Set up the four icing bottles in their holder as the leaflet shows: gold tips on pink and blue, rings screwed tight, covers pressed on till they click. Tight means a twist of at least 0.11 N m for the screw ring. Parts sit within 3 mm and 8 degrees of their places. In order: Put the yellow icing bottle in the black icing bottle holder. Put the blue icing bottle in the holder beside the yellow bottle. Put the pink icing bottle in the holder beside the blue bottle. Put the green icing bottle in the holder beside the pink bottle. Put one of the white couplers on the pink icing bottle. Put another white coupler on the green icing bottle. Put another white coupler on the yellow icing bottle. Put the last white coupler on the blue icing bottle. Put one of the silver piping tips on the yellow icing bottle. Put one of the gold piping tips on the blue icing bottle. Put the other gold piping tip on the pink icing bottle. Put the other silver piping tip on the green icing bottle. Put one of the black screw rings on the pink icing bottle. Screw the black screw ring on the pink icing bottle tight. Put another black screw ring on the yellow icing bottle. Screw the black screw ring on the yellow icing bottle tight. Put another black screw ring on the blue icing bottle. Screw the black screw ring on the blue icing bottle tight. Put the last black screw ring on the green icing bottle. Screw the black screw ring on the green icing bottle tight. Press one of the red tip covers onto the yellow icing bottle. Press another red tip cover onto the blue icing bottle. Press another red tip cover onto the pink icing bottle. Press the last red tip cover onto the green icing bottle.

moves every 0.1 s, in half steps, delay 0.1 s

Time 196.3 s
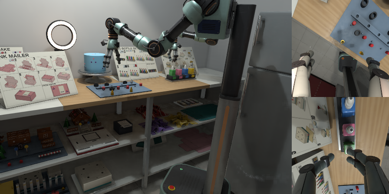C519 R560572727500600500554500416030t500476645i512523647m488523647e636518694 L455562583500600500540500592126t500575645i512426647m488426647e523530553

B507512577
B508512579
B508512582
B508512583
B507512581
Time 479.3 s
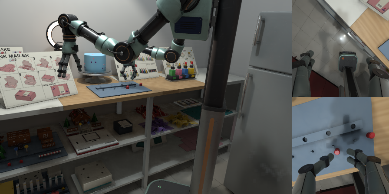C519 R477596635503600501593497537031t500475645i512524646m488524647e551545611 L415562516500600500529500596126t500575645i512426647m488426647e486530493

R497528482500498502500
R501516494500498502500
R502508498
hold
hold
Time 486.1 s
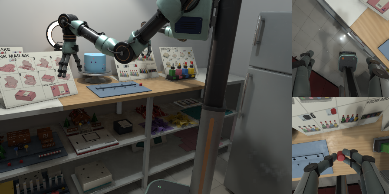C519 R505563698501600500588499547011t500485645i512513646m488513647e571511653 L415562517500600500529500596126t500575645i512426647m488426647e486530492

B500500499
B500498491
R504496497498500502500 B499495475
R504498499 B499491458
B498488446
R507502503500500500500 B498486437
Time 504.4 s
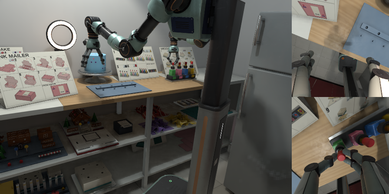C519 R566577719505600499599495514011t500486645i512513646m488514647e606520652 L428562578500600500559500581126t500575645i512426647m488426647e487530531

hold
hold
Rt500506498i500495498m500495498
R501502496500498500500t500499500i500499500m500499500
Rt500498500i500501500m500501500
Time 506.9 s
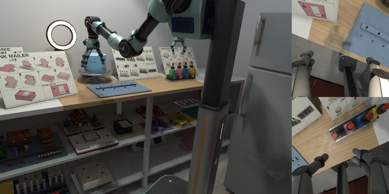C519 R573553709500600500599500514059t500461646i512538646m488538647e631501655 L428562578500600500559500581126t500575645i512426647m488426647e487530531

hold
hold
hold
hold
hold
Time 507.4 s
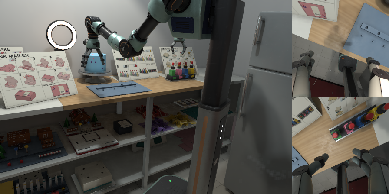C519 R573553709500600500599500514059t500461646i512538646m488538647e631501655 L428562578500600500559500581126t500575645i512426647m488426647e487530531

done
